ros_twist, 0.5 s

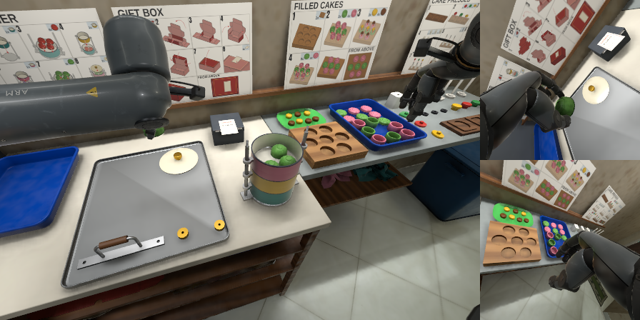R 521 -472 261, 0 -1 -100, 86 -51 0, 42, tips 17 18 124, 26 76 125, 6 76 125, -13 40 67. L 554 145 244, 3 31 -95, -99 -10 -6, 23, tips 17 -19 123, 26 -73 125, 6 -44 68, -13 -41 60. Base. Head -7 43. Camera 132 -10 512, 72 -9 -69, -12 -99 0

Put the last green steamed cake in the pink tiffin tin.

right_twist: {linear: {x: 0.000, y: 0.000, z: 0.000}, angular: {x: 0.00, y: 0.00, z: 0.00}}
right_gripper: {position: 0.042}
right_thumb: {thumb_x: 0.000, thumb_y: 0.000, thumb_z: 0.000}
right_index: {index_x: 0.000, index_y: 0.000, index_z: 0.000}
right_middle: {middle_x: 0.000, middle_y: 0.000, middle_z: 0.000}
right_ring: {ring_x: 0.000, ring_y: 0.000, ring_z: 0.000}
left_twist: {linear: {x: -0.008, y: -0.241, z: 0.027}, angular: {x: 0.00, y: 0.01, z: -0.48}}
left_gripper: {position: 0.009}
left_thumb: {thumb_x: 0.000, thumb_y: 0.000, thumb_z: 0.000}
left_index: {index_x: 0.000, index_y: 0.000, index_z: 0.000}
left_middle: {middle_x: 0.000, middle_y: 0.000, middle_z: 0.000}
left_ring: {ring_x: 0.000, ring_y: 0.000, ring_z: 0.000}
cmd_vel: {linear: {x: 0.000, y: 0.000}, angular: {z: 0.000}}
head: {pan: 0.00, tilt: 0.00}
